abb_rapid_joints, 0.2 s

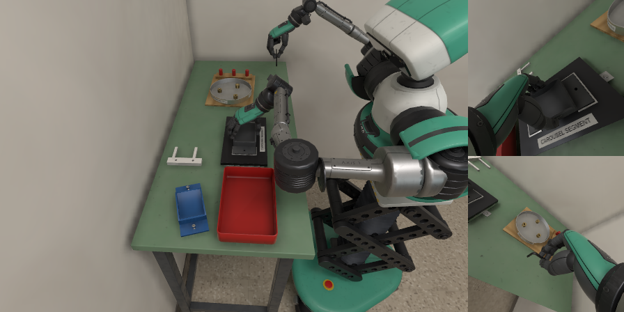R joints 129 119 -92 117 89 -80 -2, 354 -515 175, 1 0 -100, 100 0 1, 0, tips 15 39 124, 24 54 125, 6 53 125, -10 43 56, -22 41 51. L joints 94 2 -90 94 48 -92 92, 471 -143 52, 0 0 -100, -100 0 0, 75, tips 15 -3 125, 21 -93 126, 4 -94 125, -13 -94 121, -28 -91 109. Torso joints 211. Base. Camera 448 622 695, 6 -70 -71, -100 -7 -2
T_ROB_R: MoveAbsJ [129.2,118.9,-92.5,117.3,89.1,-80.1,-1.8], vmax, fine, tool0;
T_ROB_R: g_MoveTo 0.0;
T_ROB_R: Set_thumb [14.8,38.9,124.0];
T_ROB_R: Set_index [23.6,54.0,125.4];
T_ROB_R: Set_middle [6.5,53.4,125.4];
T_ROB_R: Set_ring [-10.3,43.1,55.8];
T_ROB_R: Set_little [-22.1,41.4,50.8];
T_ROB_L: MoveAbsJ [93.9,1.8,-89.8,93.8,47.5,-91.6,91.6], vmax, fine, tool0;
T_ROB_L: g_MoveTo 75.0;
T_ROB_L: Set_thumb [15.4,-3.4,124.6];
T_ROB_L: Set_index [21.0,-92.9,125.6];
T_ROB_L: Set_middle [3.8,-93.9,125.4];
T_ROB_L: Set_ring [-12.7,-93.5,121.2];
T_ROB_L: Set_little [-27.7,-90.9,108.6];
Set_torso [211.0];
Set_base [0.0,0.0,0.0];

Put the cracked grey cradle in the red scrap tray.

T_ROB_R: Set_thumb [16.2,55.1,118.0];
T_ROB_R: Set_index [22.1,45.6,122.0];
T_ROB_R: Set_middle [5.6,45.0,121.0];
T_ROB_R: Set_ring [-10.4,43.2,55.6];
T_ROB_R: Set_little [-21.7,41.4,50.8];
T_ROB_L: MoveAbsJ [93.9,1.8,-89.8,93.8,47.5,-91.7,91.6], vmax, fine, tool0;
T_ROB_L: g_MoveTo 60.1;
T_ROB_L: Set_thumb [15.6,-26.5,123.7];
T_ROB_L: Set_index [20.1,-78.8,125.7];
T_ROB_L: Set_middle [3.8,-89.6,125.4];
T_ROB_L: Set_ring [-12.6,-89.7,121.4];
T_ROB_L: Set_little [-27.9,-90.5,108.5];
Set_base [0.1,0.0,0.0];
